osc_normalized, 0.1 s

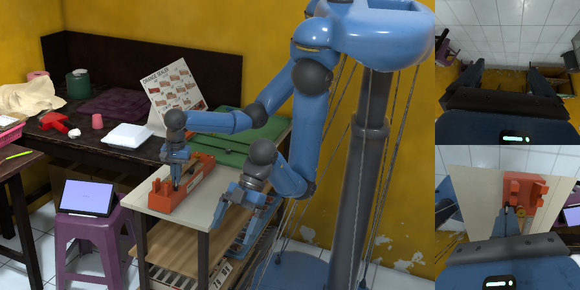R 506 185 110, 1 0 -100, 100 8 1, 5. L 227 543 198, 23 52 -82, -91 41 0, 94. Base. Camera 35 1485 932, 22 -87 -45, -97 -25 2

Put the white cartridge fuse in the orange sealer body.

[0.000, 0.000, -0.024, 0.000, 0.000, 0.000, 0.87, 0.000, 0.000, 0.000, 0.000, 0.000, 0.000, -1.00, 0.000, 0.000, 0.000]
